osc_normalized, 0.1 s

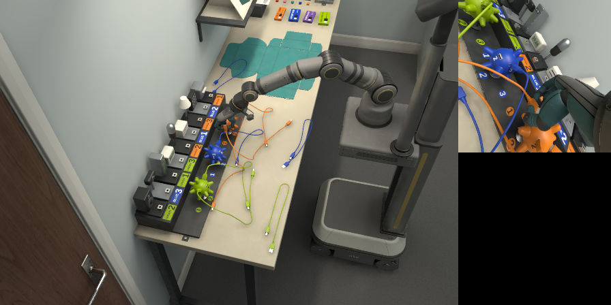R 642 227 104, 4 -3 -100, 92 40 2, 6, tips 15 25 91, 15 50 91, 5 38 54. Base. Camera 175 1431 1491, 23 -60 -77, -96 -28 -7

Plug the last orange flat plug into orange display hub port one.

[0.000, 0.000, 0.000, 0.000, 0.000, 0.000, 1.00, 0.000, 0.000, 0.000, 0.000, 0.000, 0.000, 0.000, 0.000, 0.000, 0.000, 0.000, 0.000]
